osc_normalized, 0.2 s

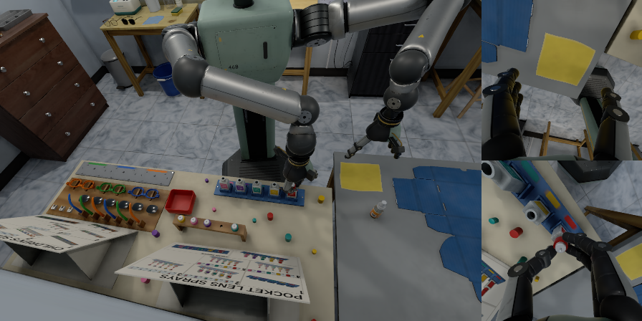R 510 127 855, 0 0 -100, -68 74 0, 12, tips 0 -17 145, 23 10 146, 0 13 147, -23 80 144. L 418 393 890, -1 0 -100, 4 -100 0, 126, tips 0 76 145, 23 -74 147, 0 -74 147, -23 -74 147. Base. Camera 916 24 1557, -60 -9 -79, 1 99 -12

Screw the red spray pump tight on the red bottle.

[0.015, -0.019, -0.007, 0.002, 0.002, -0.691, 0.99, 0.000, 0.000, 0.000, 0.000, 0.000, 0.000, 0.000, 0.000, 0.000, 0.000, -0.007, 0.003, 0.000, 0.000, 0.000, 0.000, 0.000, 0.000, -1.00, 0.000, 0.000, 0.000, 0.000, 0.000, 0.000, 0.000, 0.000, 0.000, 0.000, 0.000, 0.000, 0.000, 0.000, 0.000]
